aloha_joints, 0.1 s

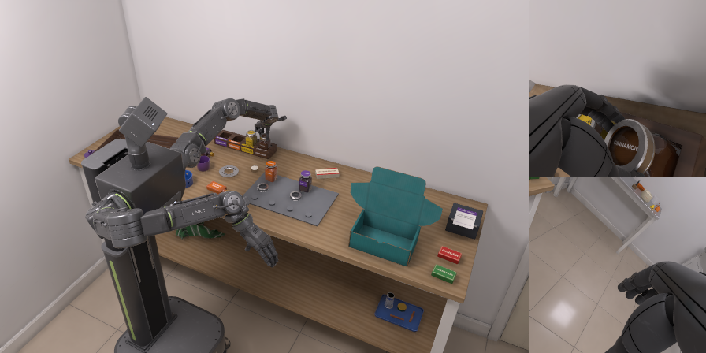R joints 124 26 -112 95 85 -67 71, 576 -65 312, 0 0 -100, 100 0 0, 81, tips 13 -10 103, 18 89 104, 3 90 105, -11 90 102, -24 88 86. L joints 17 104 -79 49 106 -59 99, 63 837 109, 0 0 -100, 84 -55 0, 50, tips 12 -7 105, 20 -70 106, 5 -70 106, -8 -34 56, -18 -33 50. Torso joints 750. Base. Camera 1110 -931 1348, -41 69 -59, 87 50 -2
[0.291, 1.821, -1.386, 0.850, 1.843, -1.027, 1.724, 0.62, 0.012, -0.007, 0.105, 0.020, -0.070, 0.106, 0.005, -0.070, 0.106, -0.008, -0.034, 0.056, -0.018, -0.033, 0.050, 2.168, 0.459, -1.958, 1.665, 1.482, -1.169, 1.233, 1.00, 0.013, -0.010, 0.103, 0.018, 0.089, 0.104, 0.003, 0.090, 0.105, -0.011, 0.090, 0.102, -0.024, 0.088, 0.086, 0.750, 0.000, 0.000, 0.000]

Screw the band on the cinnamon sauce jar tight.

[0.313, 1.882, -1.458, 0.964, 1.833, -0.873, 1.643, 0.41, 0.013, -0.020, 0.104, 0.019, -0.065, 0.105, 0.005, -0.064, 0.104, -0.008, -0.034, 0.054, -0.018, -0.033, 0.048, 2.168, 0.459, -1.958, 1.665, 1.482, -1.169, 1.233, 1.00, 0.013, -0.010, 0.103, 0.018, 0.089, 0.104, 0.003, 0.090, 0.105, -0.011, 0.090, 0.102, -0.024, 0.088, 0.086, 0.750, 0.000, 0.000, 0.000]
